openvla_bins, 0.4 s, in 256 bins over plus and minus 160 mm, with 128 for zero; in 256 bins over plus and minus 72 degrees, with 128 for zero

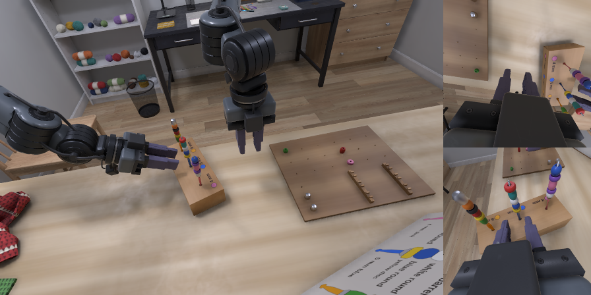R -127 29 587, 88 17 44, 22 67 -71, 30. L 63 -5 524, 9 71 70, -98 18 -5, 26. Base. Camera 512, -10 -70 -70

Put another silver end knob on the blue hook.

129 129 127 129 127 128 81 191 170 131 126 110 110 70 128 128 128
